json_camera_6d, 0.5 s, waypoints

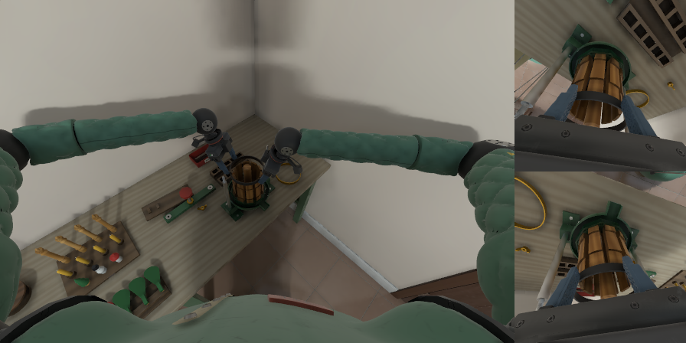R 29 7 802, -33 48 81, -31 76 -57, 70. L -110 -31 829, 33 66 67, 33 -75 58, 71. Base. Head 0 52. Camera 862, 0 -61 -79
{"right": {"position": [0.029, 0.007, 0.802], "rotation": [0.892, 0.442, 0.098, -0.312, 0.757, -0.573], "gripper": 0.070}, "left": {"position": [-0.110, -0.031, 0.829], "rotation": [-0.886, -0.030, 0.462, 0.327, -0.747, 0.579], "gripper": 0.071}, "base": [0.000, 0.000, 0.000], "head": [0.001, 0.906]}

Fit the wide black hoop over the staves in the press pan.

{"right": {"position": [0.020, 0.019, 0.821], "rotation": [0.896, 0.439, 0.067, -0.322, 0.747, -0.581], "gripper": 0.068}, "left": {"position": [-0.102, -0.010, 0.852], "rotation": [-0.857, 0.032, 0.515, 0.319, -0.752, 0.577], "gripper": 0.069}, "base": [0.000, 0.000, 0.000], "head": [0.000, 0.904]}
